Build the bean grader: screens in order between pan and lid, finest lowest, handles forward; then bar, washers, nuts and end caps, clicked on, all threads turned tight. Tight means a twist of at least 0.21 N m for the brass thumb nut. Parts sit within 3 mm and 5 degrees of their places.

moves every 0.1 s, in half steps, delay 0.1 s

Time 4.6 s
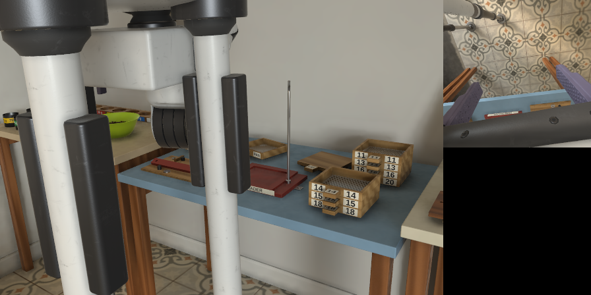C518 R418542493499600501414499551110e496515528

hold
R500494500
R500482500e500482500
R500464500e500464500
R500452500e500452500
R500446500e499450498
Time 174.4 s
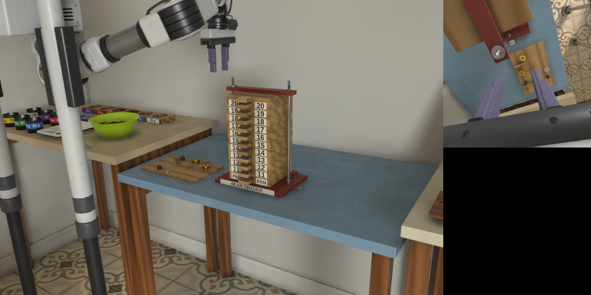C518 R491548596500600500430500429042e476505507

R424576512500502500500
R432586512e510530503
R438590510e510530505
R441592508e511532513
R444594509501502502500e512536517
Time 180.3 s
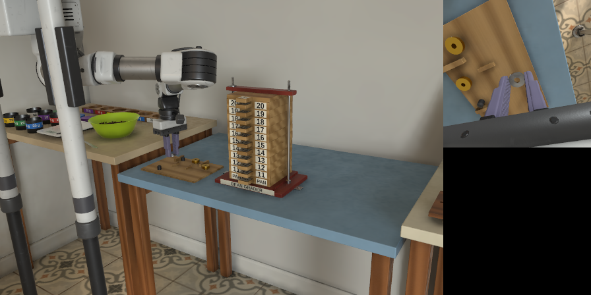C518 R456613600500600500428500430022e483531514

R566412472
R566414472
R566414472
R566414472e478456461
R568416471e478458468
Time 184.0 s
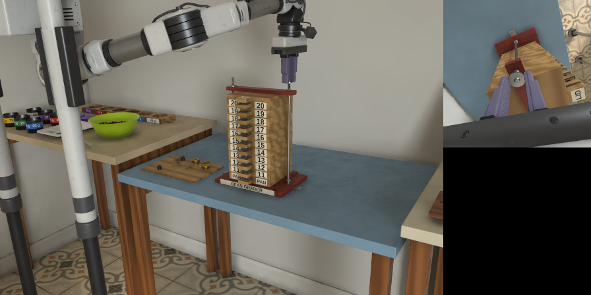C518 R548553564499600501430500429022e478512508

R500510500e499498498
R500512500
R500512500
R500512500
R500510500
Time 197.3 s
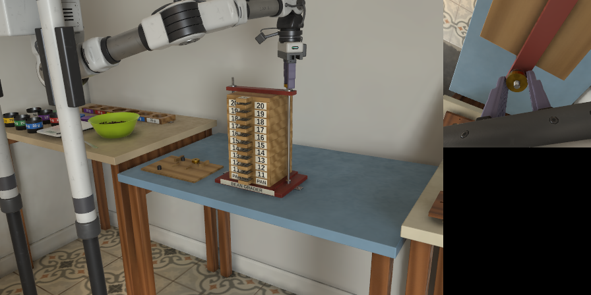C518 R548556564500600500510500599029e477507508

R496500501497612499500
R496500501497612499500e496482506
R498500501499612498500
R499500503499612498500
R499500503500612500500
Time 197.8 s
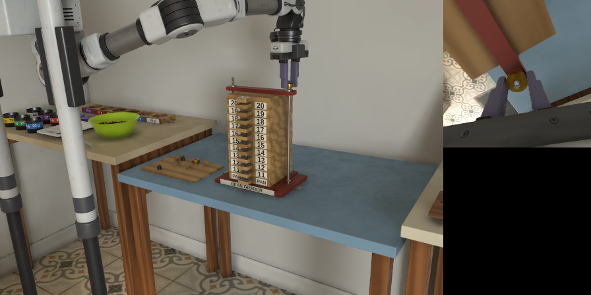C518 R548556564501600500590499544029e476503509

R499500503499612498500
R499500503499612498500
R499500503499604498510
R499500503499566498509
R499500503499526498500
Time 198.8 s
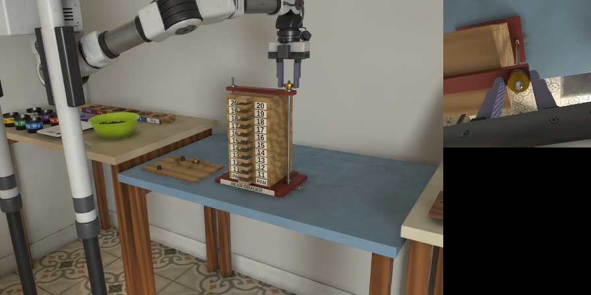C518 R547556565501600500585499447038e475502509

R500500500501412502500e504512499
R501502502501390502500
R500500500500386500500e502512495
R500500500501386502500
R500500500501386502500e503512497
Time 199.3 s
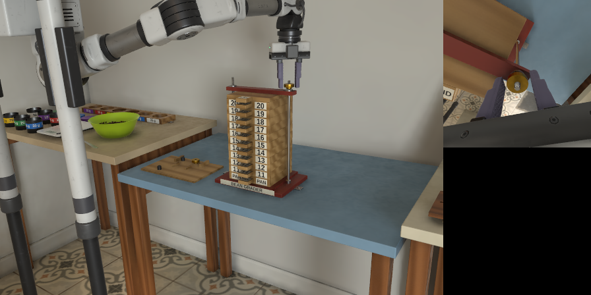C518 R548556565501600500596499527038e477505508

R500500500501384502500
R500500500501384502500e503512497
R500500500501386502500
R501500502501386502500e502510499
R500500500501384502500
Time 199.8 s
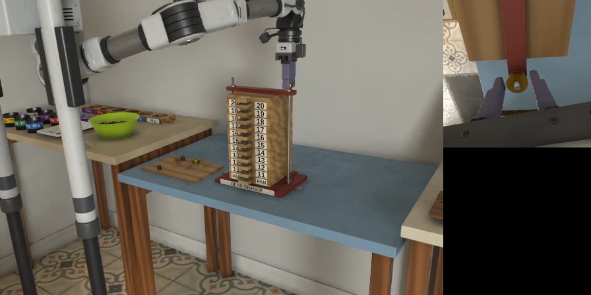C518 R548556564501600500525500597038e477509507

R500500500501384502500e502510499
R500500500501386502500
R498500501501386502500e502508499
R500500500501386502500
R500500500501386502500e502508499
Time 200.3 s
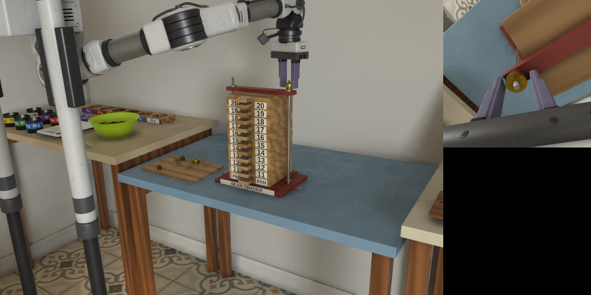C518 R547556564500600500429500570038e478512507

R501502502501386502500
R500500500500384500500e502506499
R500500500500384500500
R500500500501386502500e503508501
R501500502501386502500
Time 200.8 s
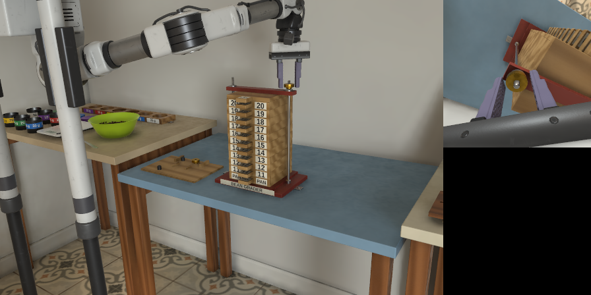C518 R548556564501600500403500474038e479514507

R500500500501386502500e499504498
R500500500501386502500
R500498500501386502500e500504500
R500500500501384502500
R500500500500384500500e499504496
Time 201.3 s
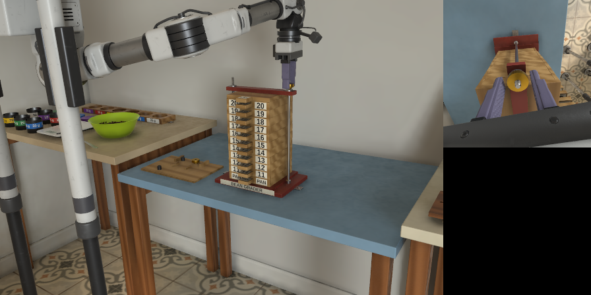C518 R548556565500600500473500404038e479516507

R500502500501386502500
R500500500501394502500e500502500
R500500500501432502500
R500500500500472500500
R500500500
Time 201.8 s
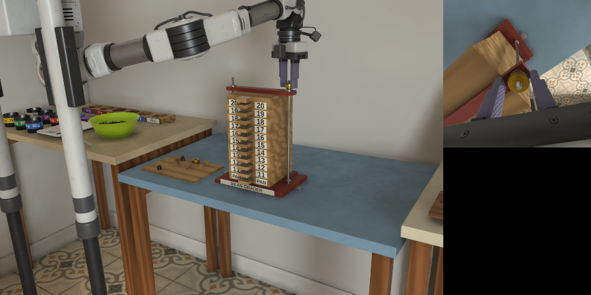C518 R548556564500600500553500415038e479517507

R500500500500500500462
hold
hold
hold
hold
hold
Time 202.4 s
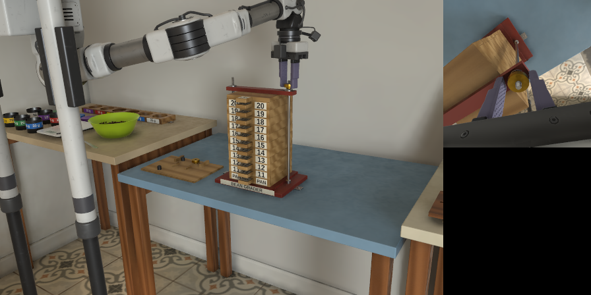C518 R548556564500600499553499415027e479517507

hold
hold
R499500503502546499500
R499500503501592497500e499496498
R499500503499614498500
R499500503499616498500e497494499
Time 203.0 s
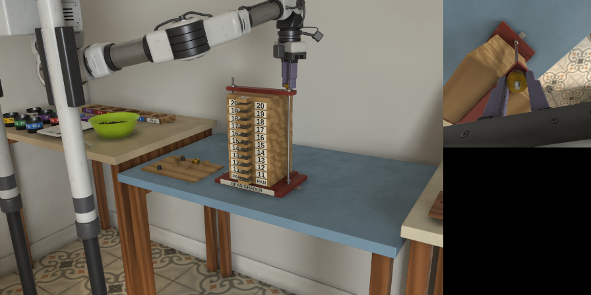C518 R548556564500600500514500401027e479516507

R499500503499616498500
R499500503499616498500e497490499
R499500503499616498500
R499500503497616499500e496488501
R499500503497616499500
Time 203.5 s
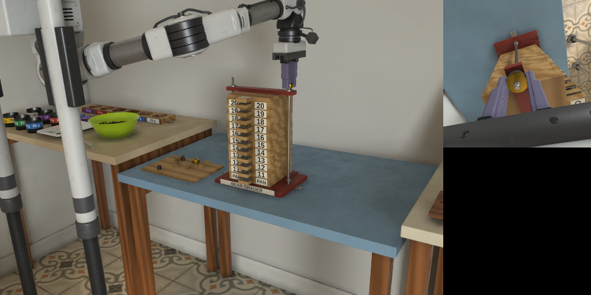C518 R548556564500600500429500430027e479515507

R499500503499616498500e498490501
R499500503499616498500
R499500503499616498500e498490501
R499500503499614498500
R499500503499614498500e498488501
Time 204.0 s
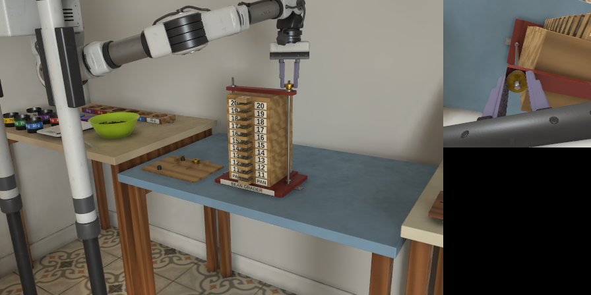C518 R548556564500600500407500536027e478513507

R499500503497614499500
R499500503497616497500e496486501
R499500503497616497500
R499500503499614498500e496486499
R499500503499614498500
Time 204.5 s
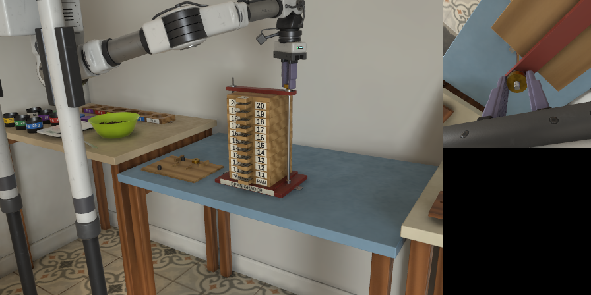C518 R548557564500600500484500599027e478510507

R499500503497616499500e497486503
R499500503497616499500
R499500503497614499500e495484504
R498502501497614499500
R498502501497614499500e495484504
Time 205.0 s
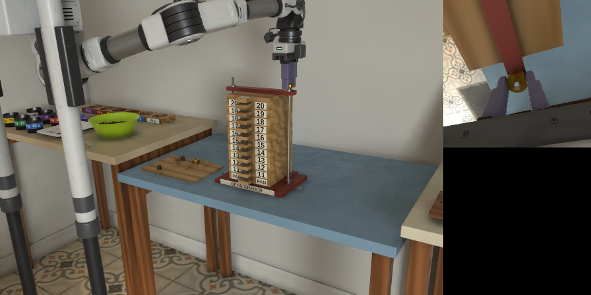C518 R548557564500600500577500564027e477507508

R498502501497614499500
R498502501497614499500e496482506
R498502501497616499500
R498502501499608498511
R498502501499568498500
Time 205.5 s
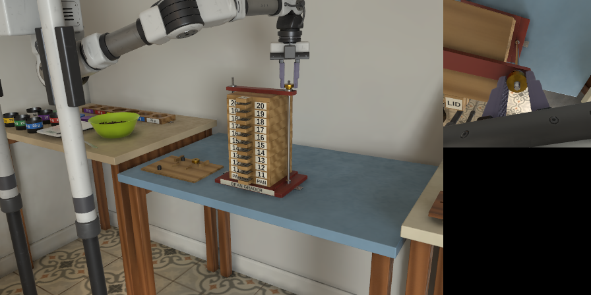C518 R548557564500600500594500466027e476503509

R498502501497526499500e497490503
R500500500
R500498500500492500500
R502500499503454501500
R502500499501412502500e503514497
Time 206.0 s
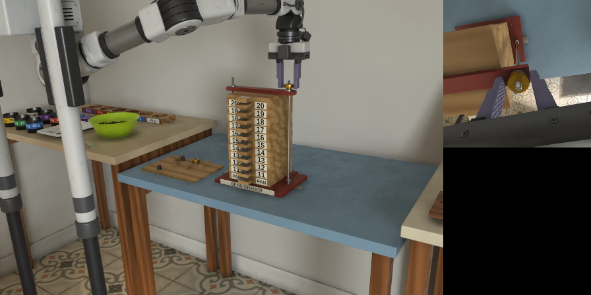C518 R547557565500600500588500452038e476503509

R500500500501390502500
R498500501501386502500e503512497
R500500500501384502500
R500500500501384502500e501512496
R500500500501386502500
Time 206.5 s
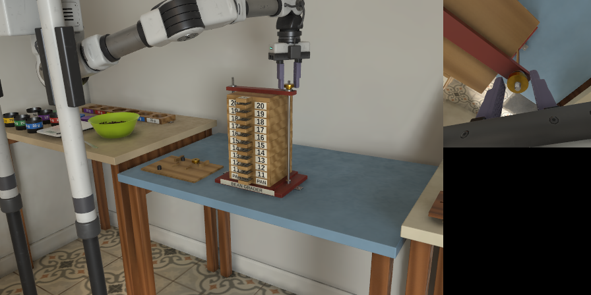C518 R547557565500600500588500548038e477507508

R500500500501386502500e501512496
R500500500501386502500
R500500500501386502500e501510497
R501500502501384502500
R501500502501384502500e502510499
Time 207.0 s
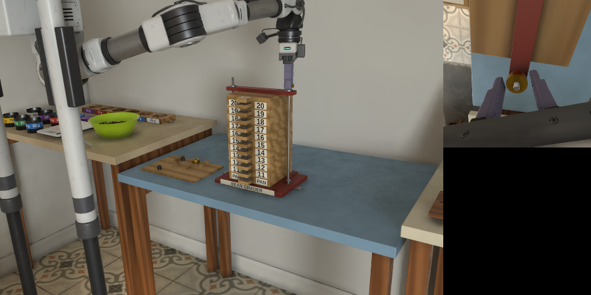C518 R547557564500600500514500599038e478509507

R500500500501386502500
R499500498501386502500e501508497
R500502500501386502500
R501500502501386502500e500506500
R501500502501384502500
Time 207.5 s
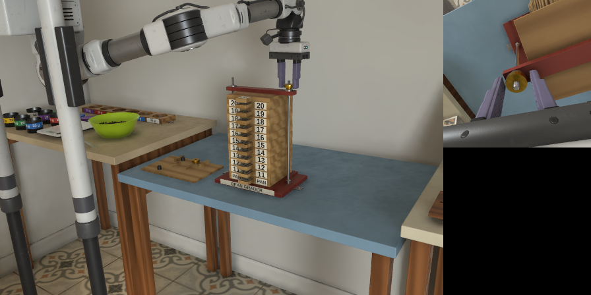C518 R547557564500600500422500562038e478512507

R500498500501384502500
R500500500501386502500e499506498
R500502500501386502500
R500500500501386502500
R500500500503386501500e501506497
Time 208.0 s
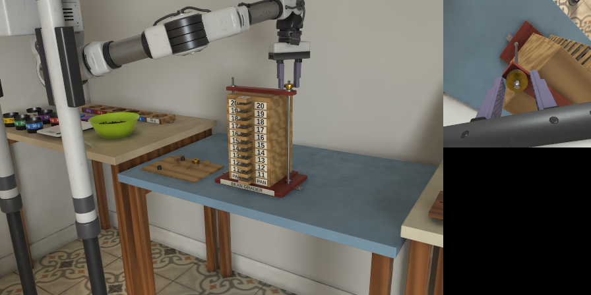C518 R547557565500600500411500454038e479515507

R500500500503384501500
R500500500500384500500e499502498
R500500500500386500500
R500500500501386502500e500504500
R500500500501386502500
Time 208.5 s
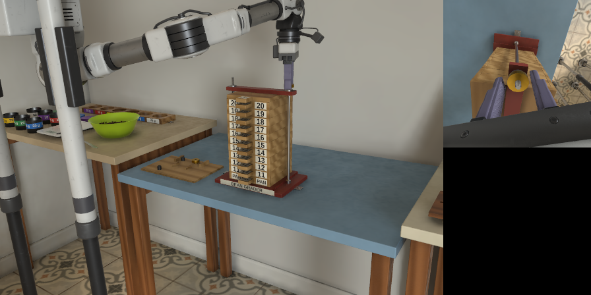C518 R548557565501600500495500400038e479516507

R500500500501392502500
R500500500500430500500e503502501
R500500500500474500500
hold
R500500500500500500462
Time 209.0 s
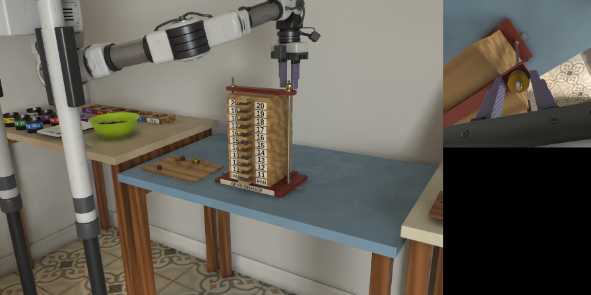C518 R547557564500600500554500416038e479517507

hold
hold
hold
hold
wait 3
R499500503500546500500
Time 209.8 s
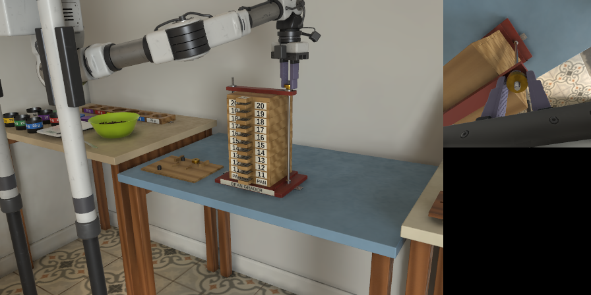C518 R548557564501600500554499416029e479517507

R499500503500592500500e498494501
R499500503499614498500
R499500503499616498500e497492499
R499500503499616498500
R499500503499616498500e497492499
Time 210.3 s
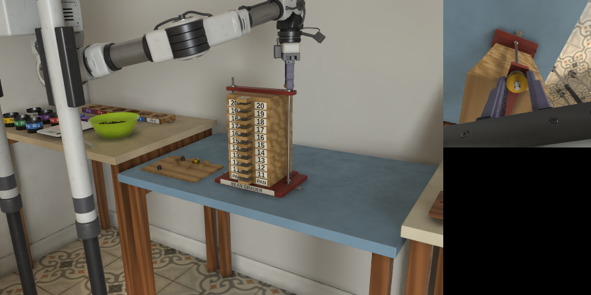C518 R548557564500600500474500404029e479516507

R499500503499616498500
R499500503499616498500e498490501
R499500503499616498500
R499500503499616498500e498490501
R499500503500616500500
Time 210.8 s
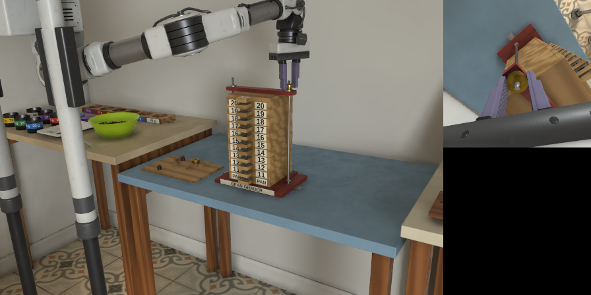C518 R548557564501600500407500464029e479515507

R499500503499616498500e499490503
R499500503499616498500
R499500503499616498500e496488499
R499500503499614498500
R499500503499614496500e497490499
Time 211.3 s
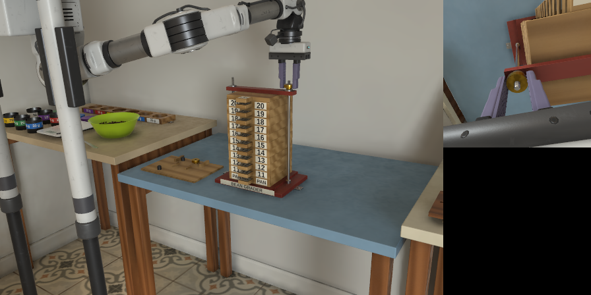C518 R548557564500600500429500571029e478512507

R499500503499614496500
R499500503499616498500e496486501
R499500503499616498500
R499500503499614498500e496484501
R499500503499614498500
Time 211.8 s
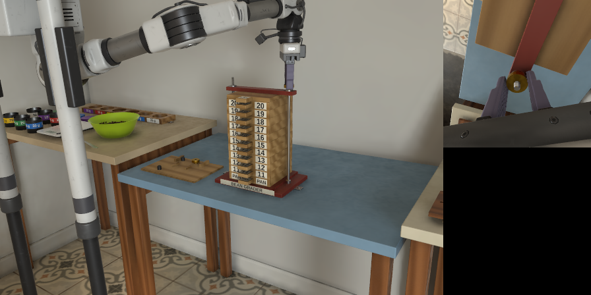C518 R548557564500600500525500597029e477509507

R499500503497614499500e498488505
R498500501497616499500e496484506
R498500501499616498500
R498500501499614498500e497484503
R498500501500614500500
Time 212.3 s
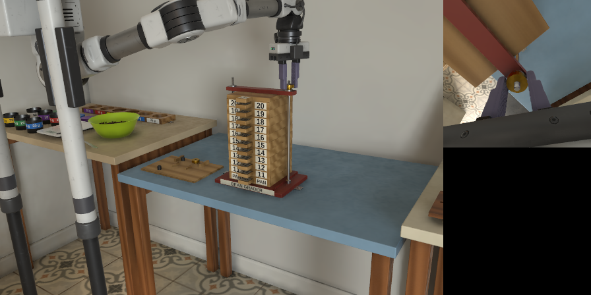C518 R548557564501600500596499527028e477506508

R498500501499614498500e498484505
R498502501499608498510
R498500501499570498500
hold
hold
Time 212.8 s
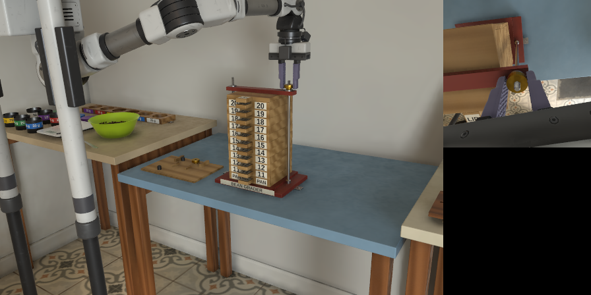C518 R548557565500600500585500448037e476503508

R501500497500492500500
R502500499501456502500e501500502
R500502500501414502500
R500500500500392500500
R500500500501388502500e503514497
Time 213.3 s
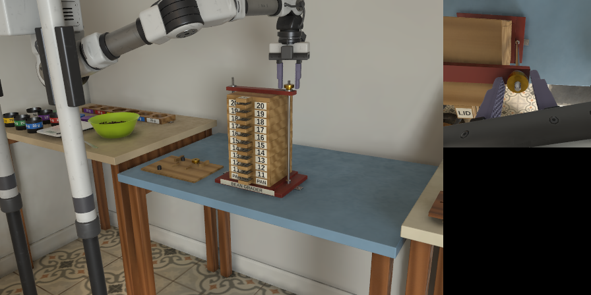C518 R547557565500600500599500486038e476505508

R500500500501388502500
R500500500501390502500e504514499
R500502500501390502500
R501500502501388502500e502510499
R500500500501388502500
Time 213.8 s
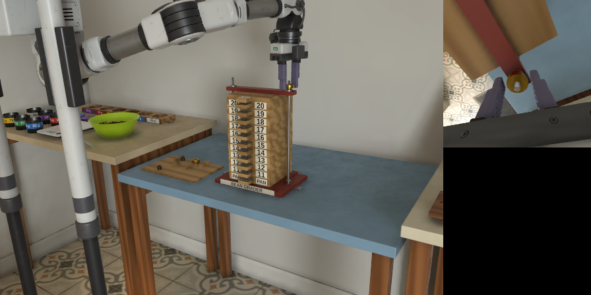C518 R548557564500600500564500576038e477509507

R500498500501388502500e502508499
R500502500501390502500
R501500502501390502500e500506500
R500500500501388502500
R500498500500388500500
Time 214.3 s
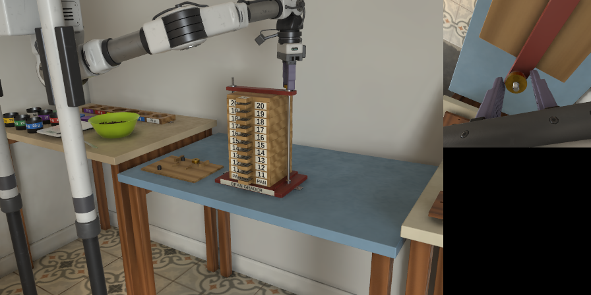C518 R548557565500600500469500595038e478511507

R500500500501388502500e502510499
R500502500501388502500
R500500500501388502500e503506501
R500500500501390502500
R500500500501390502500e503508501
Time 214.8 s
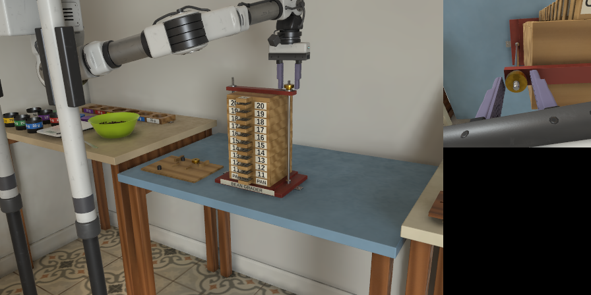C518 R548557564500600500403500524038e479514507

R500502500501388502500
R500500500501388502500e499504498
R500500500503388501500
R500498500500388500500e499502498
R500500500500390500500
